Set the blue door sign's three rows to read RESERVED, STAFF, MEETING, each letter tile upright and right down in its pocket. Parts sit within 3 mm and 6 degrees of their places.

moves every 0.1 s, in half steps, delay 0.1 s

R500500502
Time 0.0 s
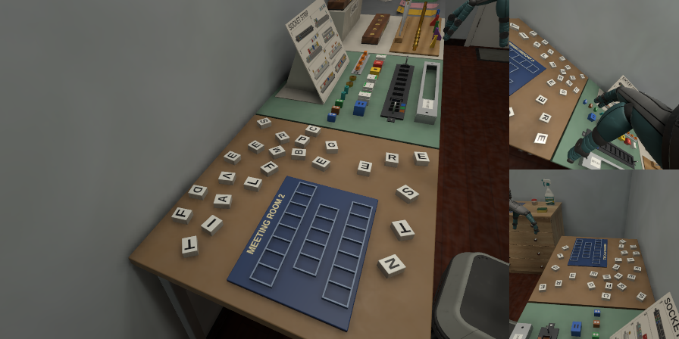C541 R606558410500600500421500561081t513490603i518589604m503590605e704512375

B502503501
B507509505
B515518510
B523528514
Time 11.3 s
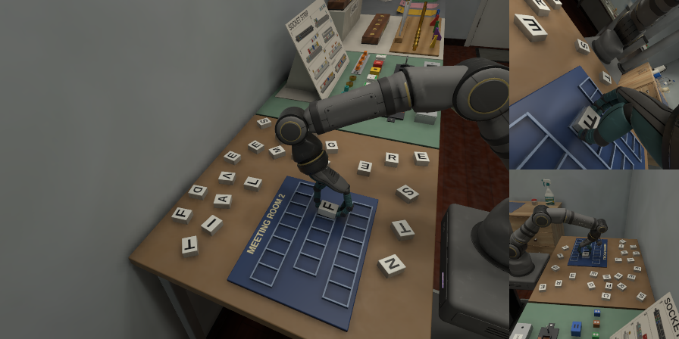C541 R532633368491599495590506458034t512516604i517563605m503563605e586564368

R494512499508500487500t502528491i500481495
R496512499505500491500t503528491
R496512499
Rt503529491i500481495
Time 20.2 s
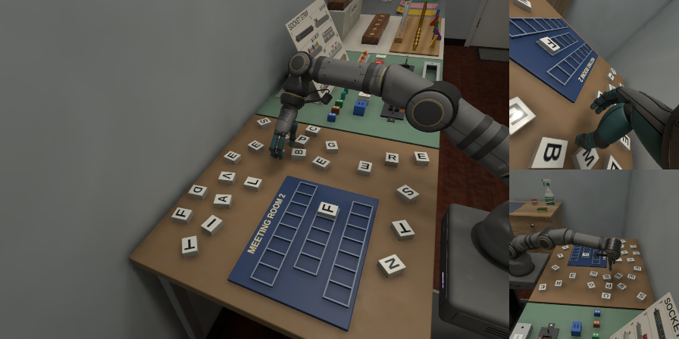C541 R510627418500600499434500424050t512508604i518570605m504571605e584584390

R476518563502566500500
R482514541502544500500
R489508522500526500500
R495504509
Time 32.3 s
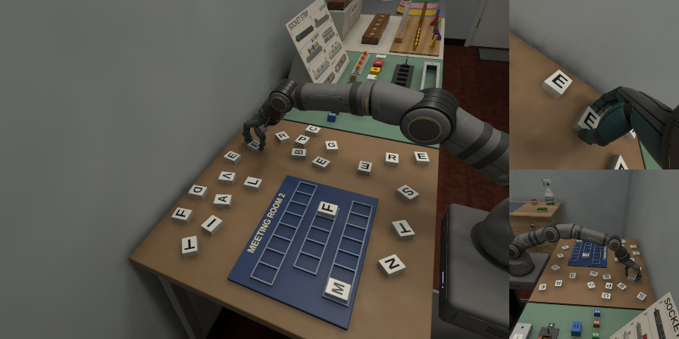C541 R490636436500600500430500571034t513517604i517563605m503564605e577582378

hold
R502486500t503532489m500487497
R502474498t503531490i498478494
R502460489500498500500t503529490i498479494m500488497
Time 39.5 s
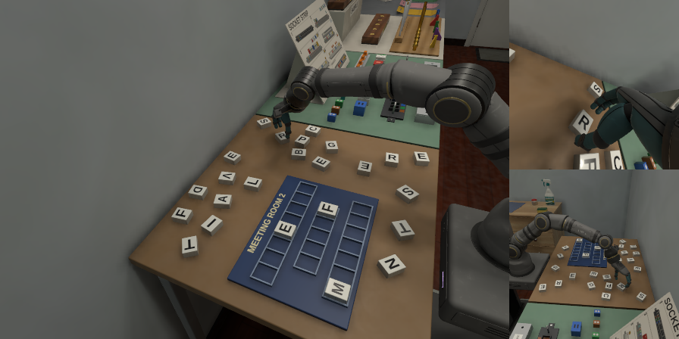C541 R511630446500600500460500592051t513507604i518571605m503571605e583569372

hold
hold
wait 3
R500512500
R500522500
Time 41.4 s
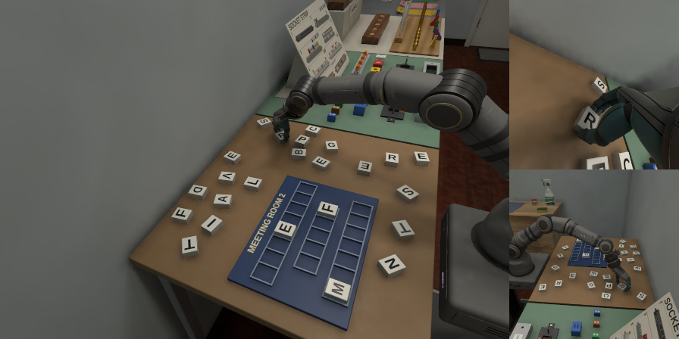C541 R511636447500600500462500592034t512517604i518563605m504564605e582572373

R500474498t504531489i498480494
R498460488500498500500t503529490i498481495m500490497
R498456472500494500500t503528491i499482495
R492458436498488498500m500491498
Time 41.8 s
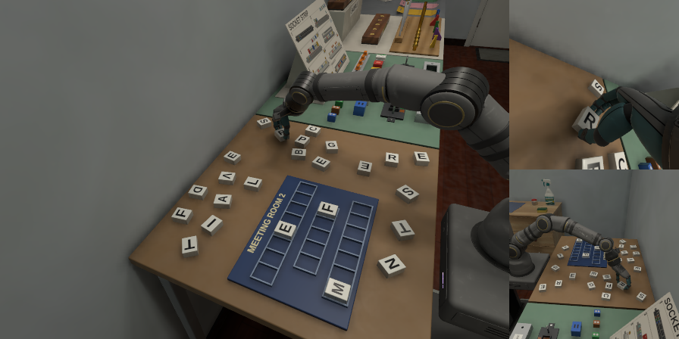C541 R511632446500600500461500592034t513517604i517563605m504563605e582570373

R486462401498482498500t503527492
R482474373499478496500i499482496
R480482359499474496500t503526492
R481492353499474496500
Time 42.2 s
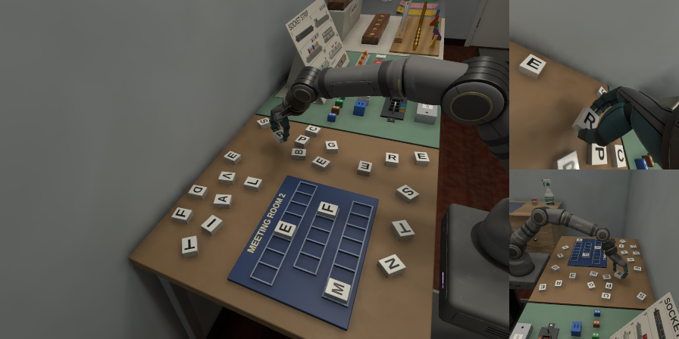C541 R509625431501600500453501588034t513516604i518563605m504564605e586563365

R481496353497474496500
R481500353499474496500
R479500354499474494500
R479500354499474494500
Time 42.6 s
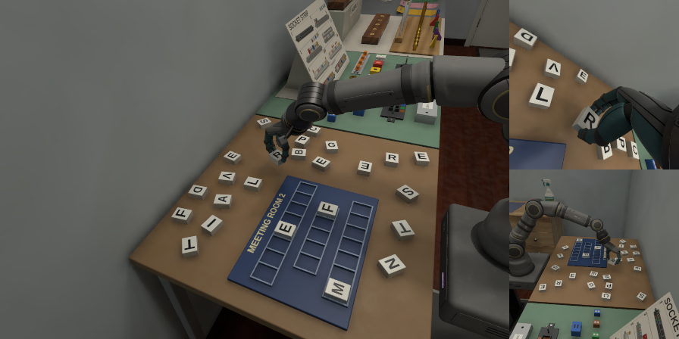C541 R505624405503600500439502579034t513517604i518563605m504564605e591557355

R479498355499474496500
R479500355499472496500t502525493i500483496m500492498
R479498354499472496500
R479500354499474496500
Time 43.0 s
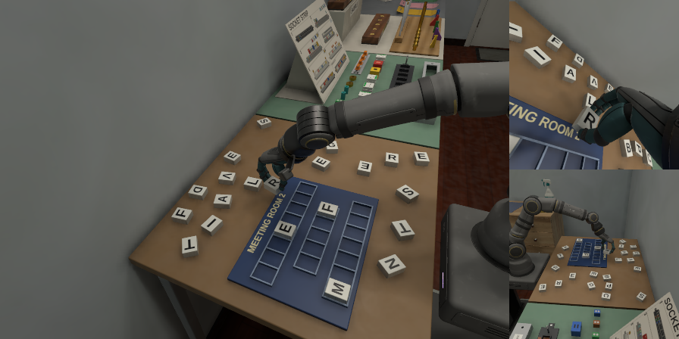C541 R501624378506600501427504568034t513517604i518563605m503564605e594555348

R481498353499474496500
R481500355499474496500
R482500359499474496500
R482510377499478496500
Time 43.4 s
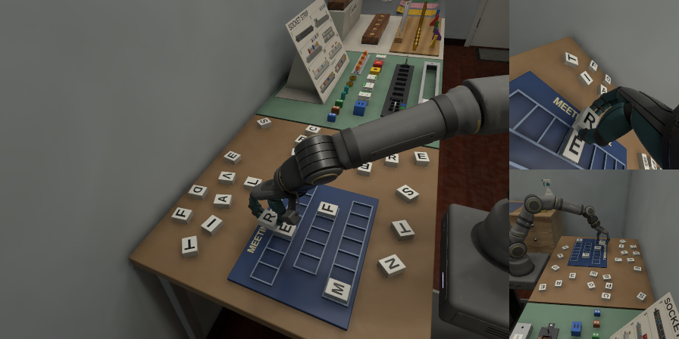C541 R498624352508600503417506555034t513516604i518563605m503564605e593555341

R486518399500482498500
R489524433500488498500
R494524462500492500500
R498520486
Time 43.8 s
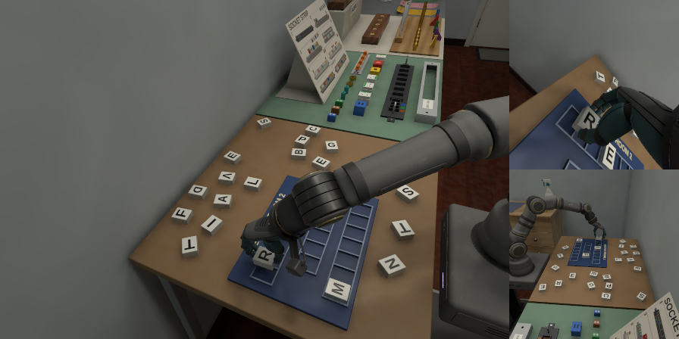C541 R495627332510599504411507545034t513516604i518563605m503564605e590559336

R500514498
R500506502
hold
hold
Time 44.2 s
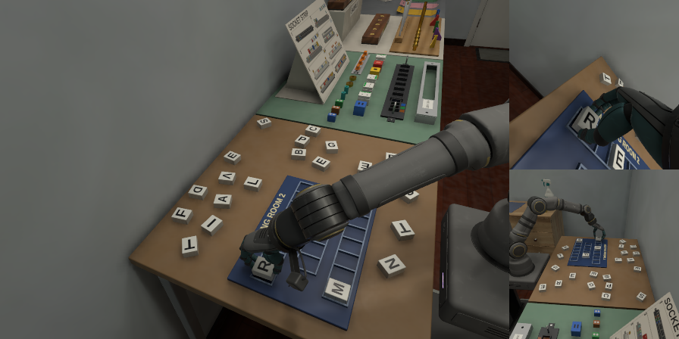C541 R495630330510599504410507543034t513516604i518563605m503564605e589560335

hold
R500506502504502497500
R500512500508504497500
R496514499
R494510499
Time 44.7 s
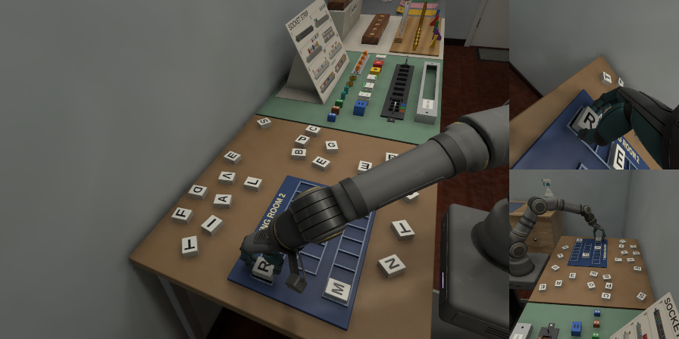C541 R495631330511599506411507545034t513516604i518563605m503564605e588561334

R496504501497500507500
R502506502492500513500
R505508503492500515500
R507512505494500513500
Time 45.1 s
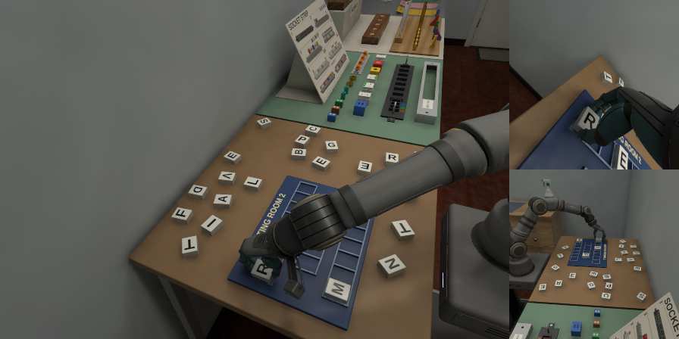C541 R494633330508600506411504545034t512516604i518563605m503564605e588561334

R505512505497500509500
R503512504
hold
R502510502t504526492
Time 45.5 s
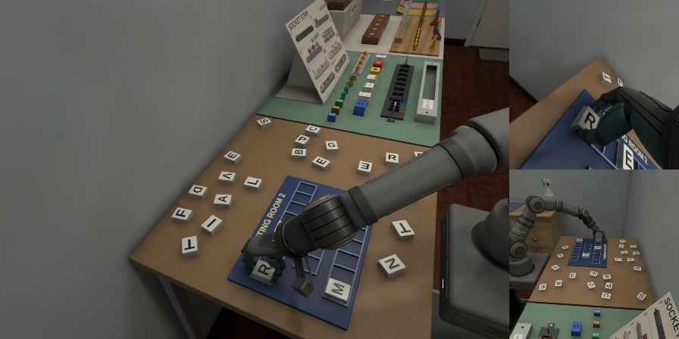C541 R494634331501600503411499545034t512516604i518563605m503564605e591559334

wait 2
R500504502t503521495i499486497m500493499
R500500502t501507499i500495499m500498500
Rt500499500i500501500m500501500
R500500502t500499500i500501500m500501500
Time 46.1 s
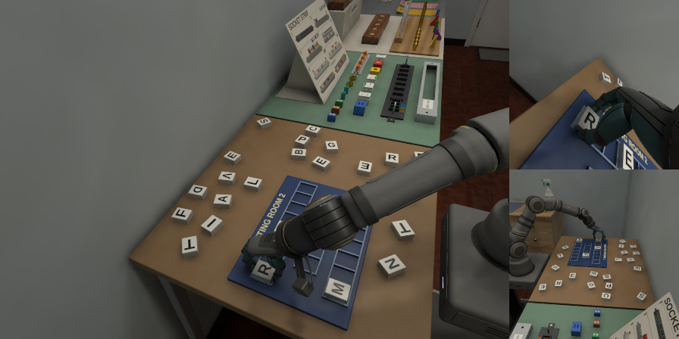C541 R494634331501600503411500545036t513515604i518564605m503565605e591559334

Rt500498500i500502500m500502500
Rt500498500i500502500m500502500
Rt500495500i500504500m500504500
Rt500496500
R500496502
R500484502t500497500i500503500m500502500
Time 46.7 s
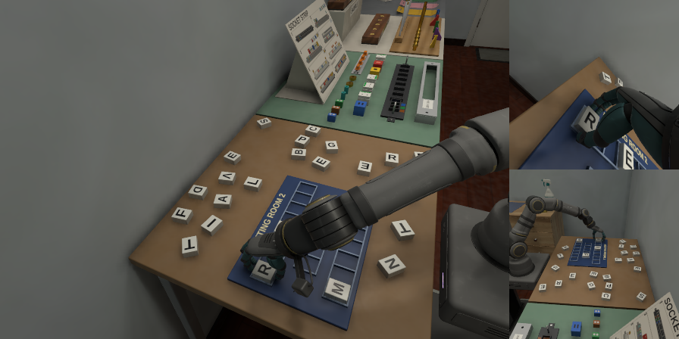C541 R495634331501600503411500545045t512511604i518568605m503569605e591559334

R501472504m500502500
R498460514
R491458530502498500500i499501500
R478468564504494497500
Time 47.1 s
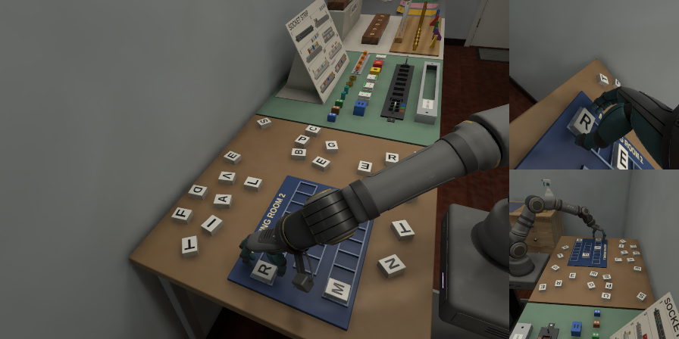C541 R495630331502600503411500545050t512508604i518571605m503571605e592558335

R467484596507490495500
R459494624509488494500
R457498634512486496500
R455498639512486496500
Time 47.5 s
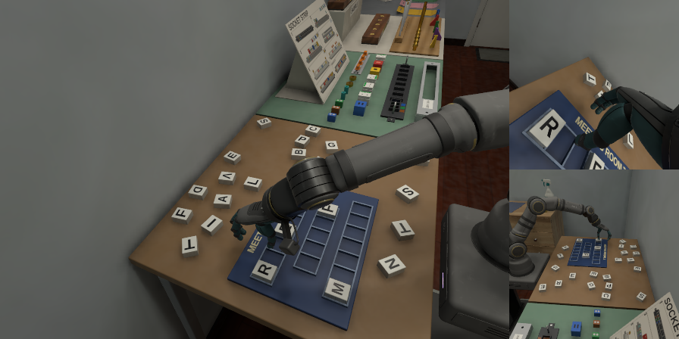C541 R489626346504600507409501541051t512508604i517571605m503571605e589559340

R456500641512486496500
R453500639512486496500
R455502639514486498500
R455506637514486498500
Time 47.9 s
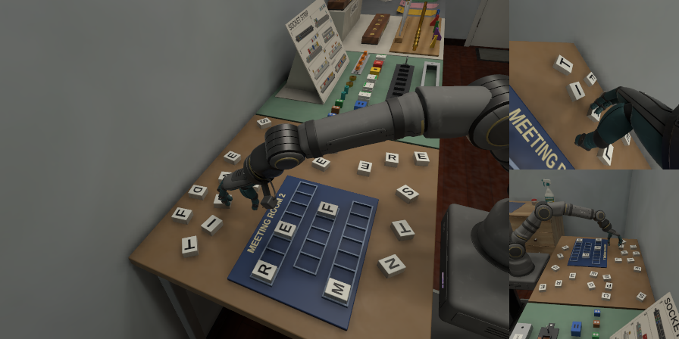C541 R481626370506599515405501533051t512508604i517571605m503571605e581565351

R458514632512488498500
R462518615510488498500
R470520594508490499500
R481514562506494499500
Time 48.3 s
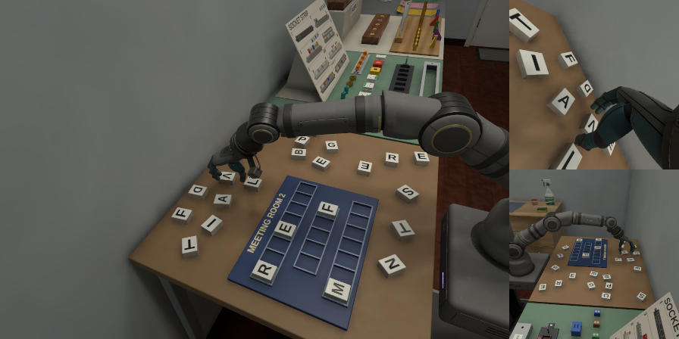C541 R474628394506597522403501525051t512508604i517571605m503571605e573578362

R490506536
hold
hold
hold
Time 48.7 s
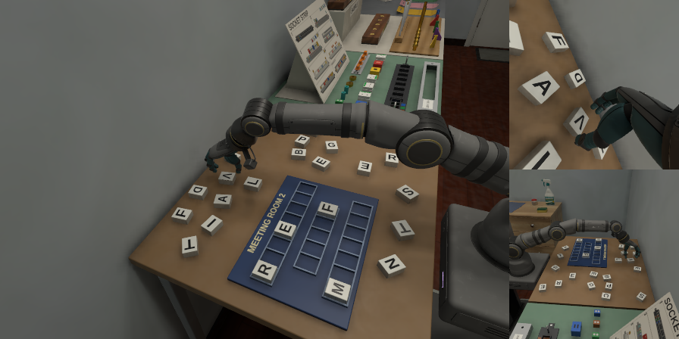C541 R471630403507597525403501522051t512508604i517571605m503571605e570587366

R500500500
hold
R500502500
R500514500
R500526500
R500534500
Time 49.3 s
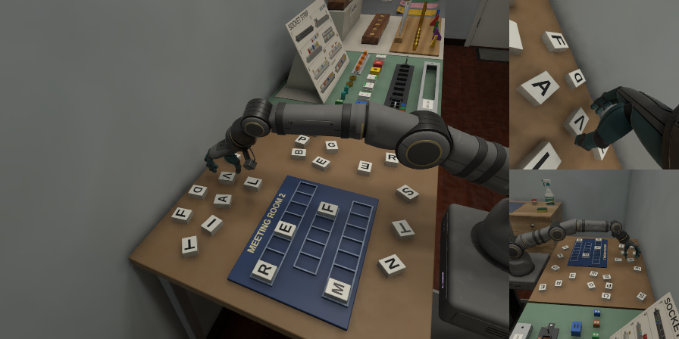C541 R471631402506597525403500522051t512508604i517571605m503571605e570587366

R500530500t500504500i500497500m500497500
R500520500t500509500i500491500m500491500
Rt500512500i500488500m500488500
Rt500505500i500497500m500499500
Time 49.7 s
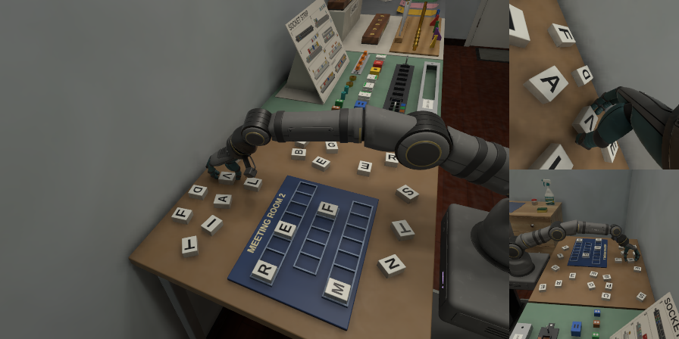C541 R471636402506597525403500523044t512511605i517568605m503568605e570587366

Rt501516496i500491498m500496498
Rt503530491i500483496m500492497
Rt504534487i500478493m500488496
Rt503532488
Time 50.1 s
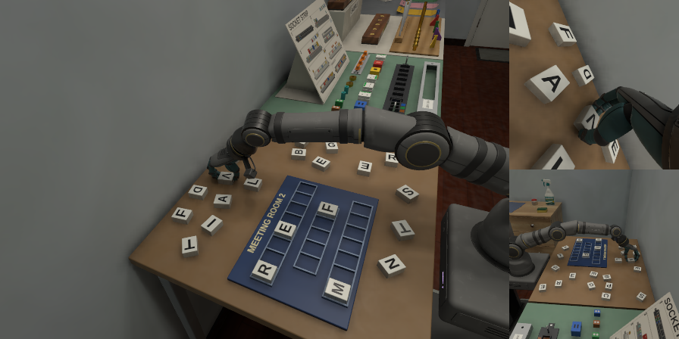C541 R471636402506597525403500523034t513517604i518564605m503564605e569588366

Rt503534487i499475492m501485496
hold
R502496502t504533487i499477493m500486496
R502486502t504531489i499479494m500488497
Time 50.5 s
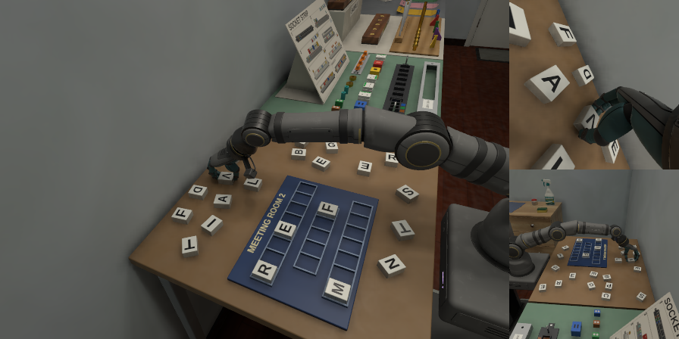C541 R471636402506597525403500523034t512517604i518563605m504564605e569588366

R502472500500498500500t503529490i499480495
R503460493500492500500t503527491i499482495m500489497
R505456483500480502500t502526492i499482496m500490497
R514460463500456500500t502525492i499483496
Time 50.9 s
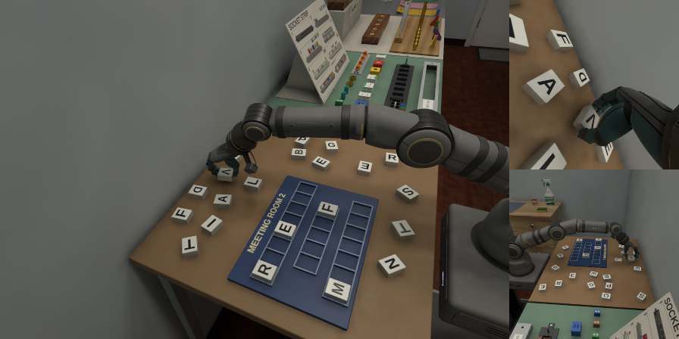C541 R471632402506597525402500520034t513517604i518563605m503564605e570586366

R521468442500432500500t502524493
R533480426500416500500i500484496
R539492417500408500500
R547506416500406500500
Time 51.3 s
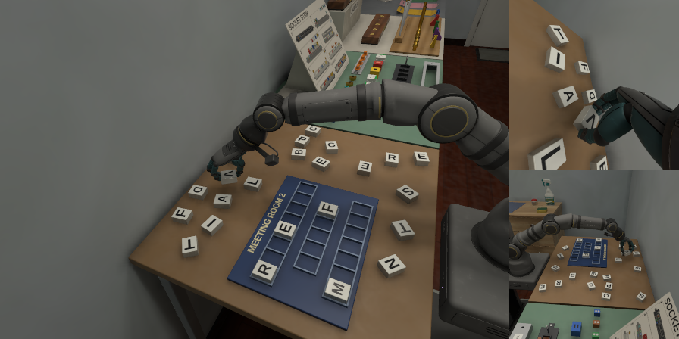C541 R475627391495597526402500479034t513517604i517563605m503564605e577575369

R550518417498406500500
R550522429498418500500t502526492i499483496
R544520444498434500500
R531514465498456500500
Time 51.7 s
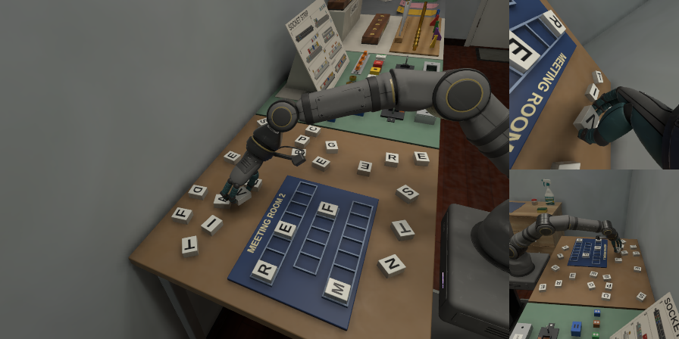C541 R483630377482596520427500432034t513517604i517563605m503564605e584571377

R517512481498474498500
R507518493
R504524497
R502526500
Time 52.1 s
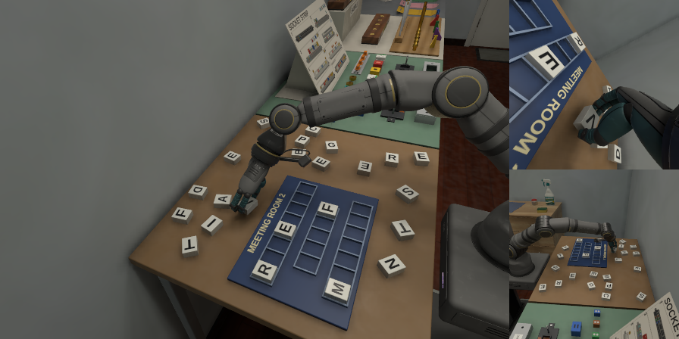C541 R486633373480597516439500421034t513517604i517563605m503564605e586572381

R500522502
R500514502
R500508502t501519495i500487497m500493498
Rt500506499i500496499m500498499
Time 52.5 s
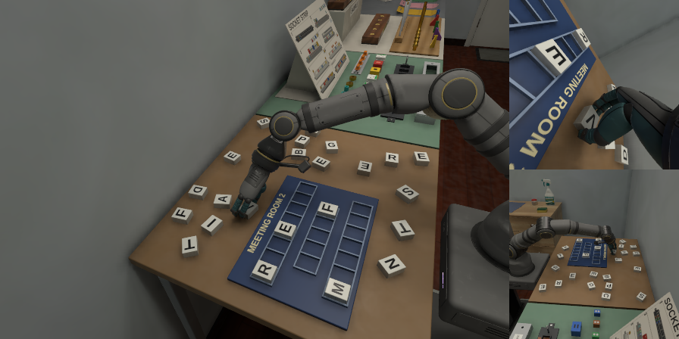C541 R486636373480597516439500421034t513517604i517563605m503564605e585573381

Rt500499500i500501500m500501500
R500500500t500499500i500501500m500501500
Rt500499500i500502500m500502500
Rt500498500i500502500m500502500
Rt500494500i500505500m500505500
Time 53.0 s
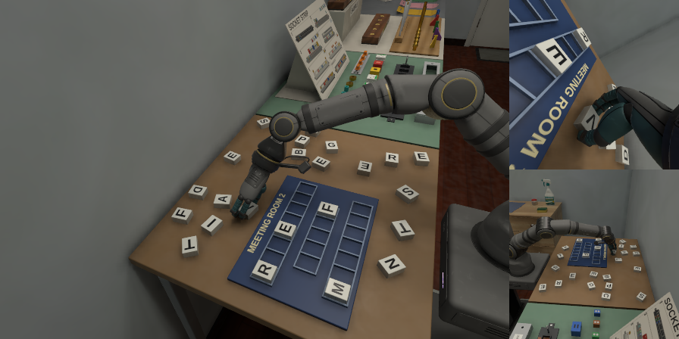C541 R486637373480597516439500421039t513514604i517566605m503566605e585573381

Rt500495500m500503500
Rt500497500i500501500m500501500
Rt501500500
Rt500501500
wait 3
R502484502
R502472502
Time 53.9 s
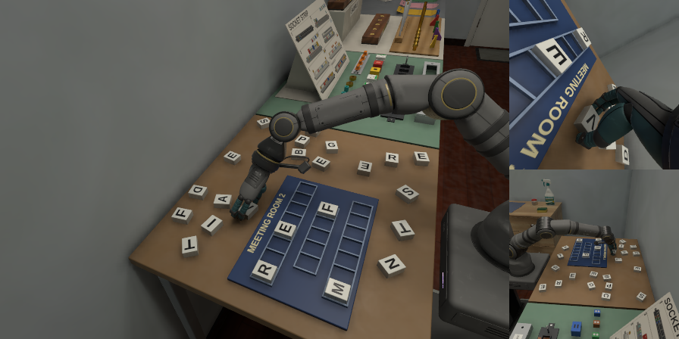C541 R486637373480597516439500421045t513510604i517568605m503568605e585573381

R500458500500506500500t500505500i500497500m500499500
R498458500498516498500t500501500i500499500
R498468500495538497500t500504500i500497500m500498500
R498484500493558493500t500499500i501500500m500499500
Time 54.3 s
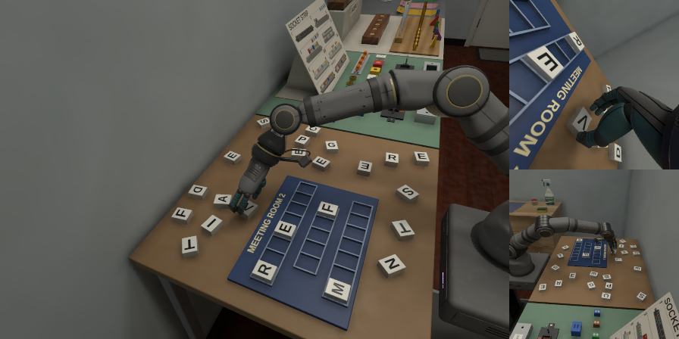C541 R486631373481597516436500423042t513513604i517567605m503568605e586571380

R498494500491574491500
R498498500489582492500i500501500
R498498502487584494500
R498498502485586496500
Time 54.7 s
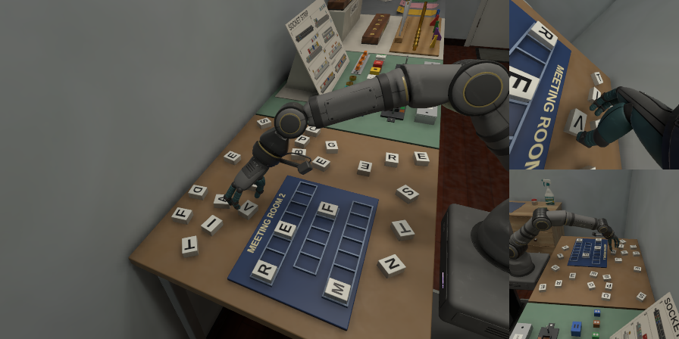C541 R486629373492598517411501455042t513512604i518567605m503567605e587565372

R498498502486586498500
R500498502486586500500
R500498502486586504500
R500498502486584504500
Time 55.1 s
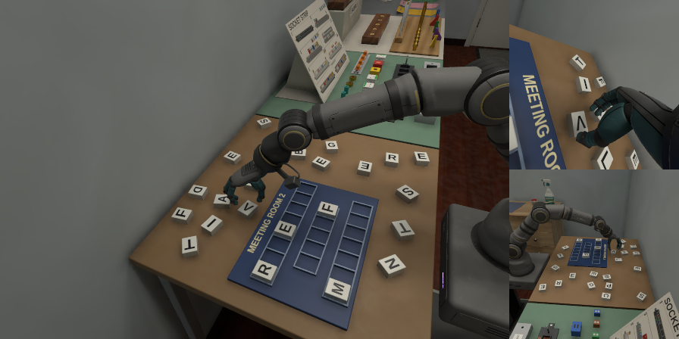C541 R486629373501600509400501506042t513512604i517567605m503567605e586561360

R500500502489574506500
R501504504490562504500
R501506504494542503500
R500504502496524503500
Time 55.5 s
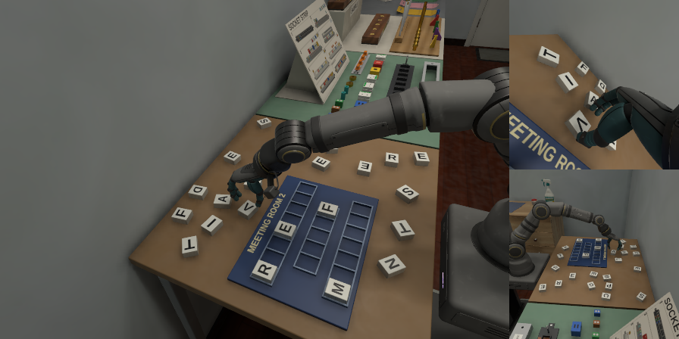C541 R486629373501600501414500550042t513512604i517567605m503567605e584562350

R500502502500510502500
R502500502500504500500
hold
hold
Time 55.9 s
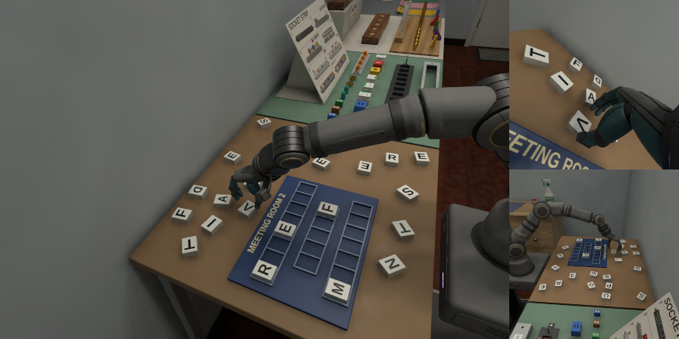C541 R486630373500600500420500560042t513512604i517567605m503567605e583563347

hold
R500512502
R500524502500502500500
R500532502
R500528500t500503500i500497500m500497500
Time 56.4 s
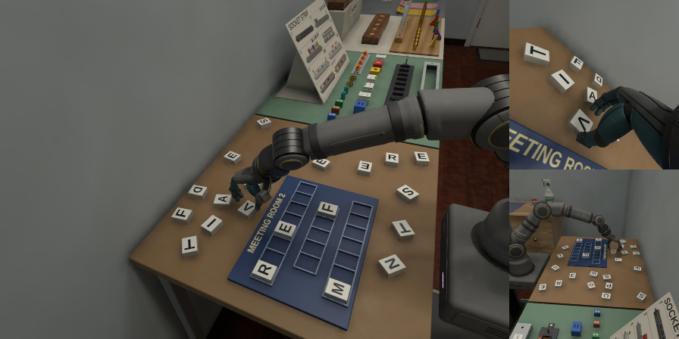C541 R486632373500600500420500560042t513512604i517567605m503567605e583563347

R500518502500502500500t500508500i500492500m500492500
R500510502t500503500i500496500m500496500
Rt501510498i500494499m500497499
Rt500501500i500498500m500498500
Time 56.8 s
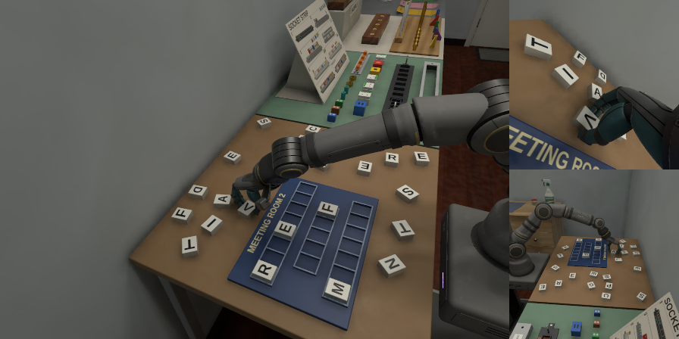C541 R486636373500600500421500561032t513517605i517561605m503561605e582564347

R500498502m500496500
Rt500503500i500498500m500499500
Rt502519495i500489497m500496498
Rt503532488i500481494m501493497
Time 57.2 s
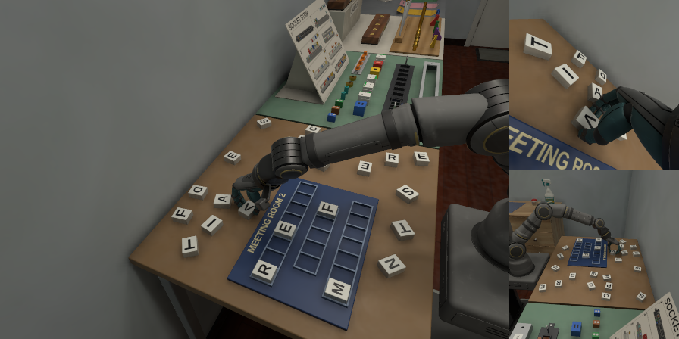C541 R486636373500600500421500561030t513517605i517560605m503560605e582564347

Rt504534486i499479493m501490497
R500496500i499477492m501488497
R500486500m500488496
R500474500500498500500
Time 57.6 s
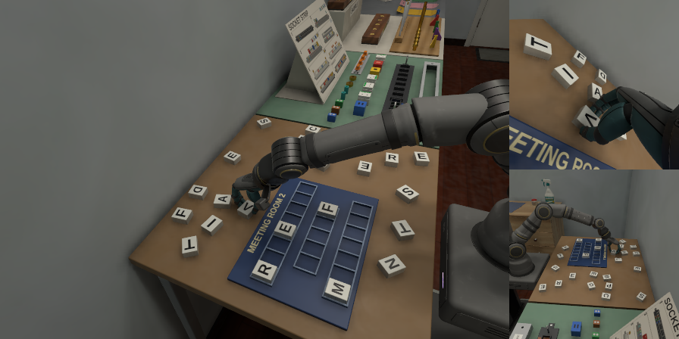C541 R486636373500600500421500561026t513521604i517559605m504560605e582564347

R504462501500492500500i499478492
R512456500500482500500t503530488i499480493m500490497
R526458496500458498500t503528489i500481494
R537466492499434496500m501491497
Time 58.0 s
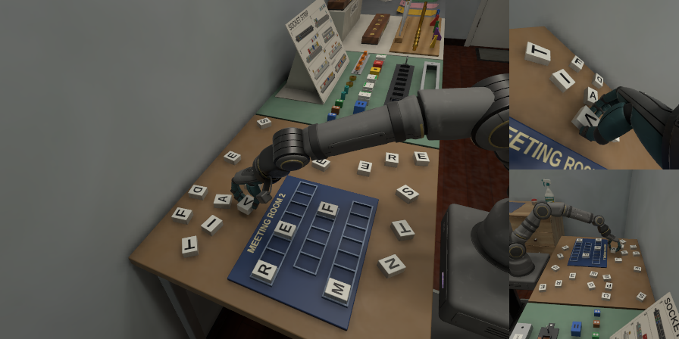C541 R486630373500600500418500557026t513521604i517559605m503559605e584562348

R547478492501414494500t502526490i500482494
R551490492503404493500t502526491i499483495
R554496493503400495500t502525491m500492497
R554498493503400495500
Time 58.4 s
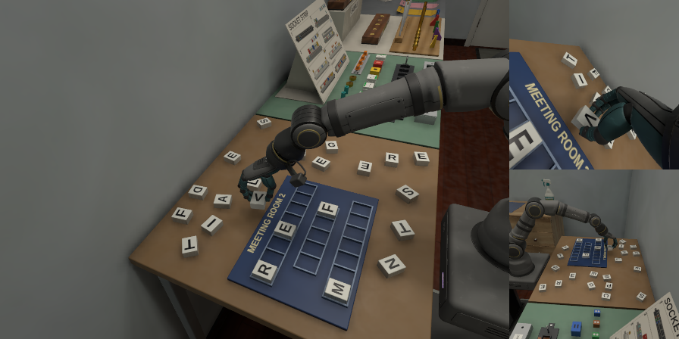C541 R494626372503600502401503515026t513521604i518559605m504560605e593556358

R554498497503400495500
R556500497504400497500
R555500501504400497500
R555500503504402497500
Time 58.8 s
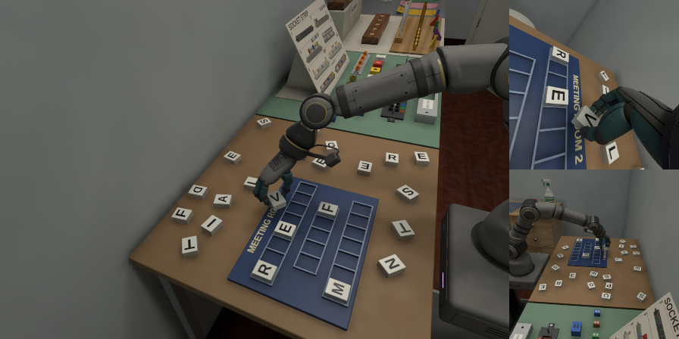C541 R503626371503600508411506455026t513521604i518559605m504560605e598555369

R547504505504414497500
R541510506502430500500
R527516504502452500500
R517520503500472500500
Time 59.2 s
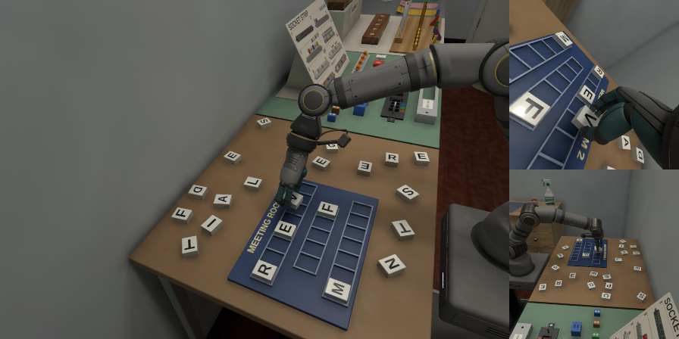C541 R512626371498599511447508416026t513521604i518559605m504560605e599558375

R506520501500488498500
R502516502
hold
hold
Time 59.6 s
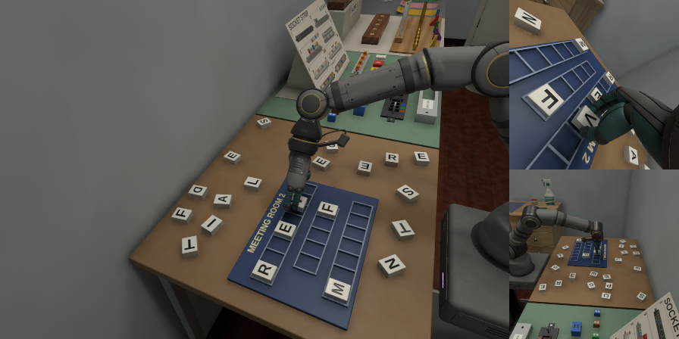C541 R514630372497599511458508410026t513521604i518559605m504560605e598560378

hold
R500506500500502500500
R502512500500504500500
R503514495
R503508493
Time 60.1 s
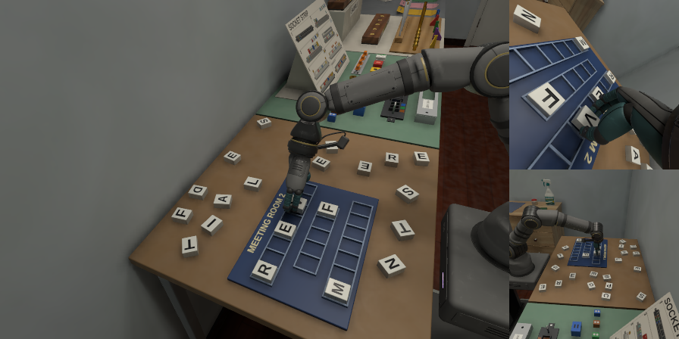C541 R514631372498599511457509410026t513521604i518559605m504560605e597560378

R502506498492502499500
R500506502485500496500
R499510506481500495500t504526491
R499512506485500496500
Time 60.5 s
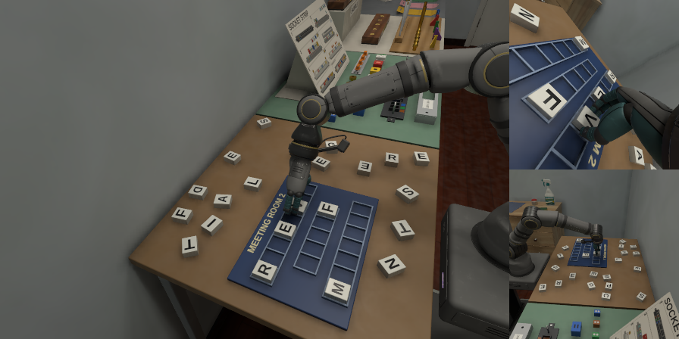C541 R514633371498600507456506411026t512521604i518559605m504560605e597561379

R499514504
R500512502496500499500
R500510502
Rt502520494i500487497m500493499
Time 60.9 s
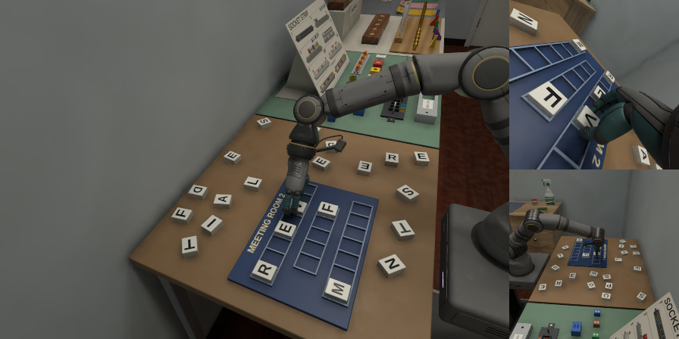C541 R514634372500600500456500410026t513520604i518559605m504560604e596563381

R500508502t501507499i500495499m500498500
R500506502t500499500i500501500m500501500
R500504502t500499500i500501500
R500500502t500499500i500502500m500502500
Rt500498500i500502500m500503501
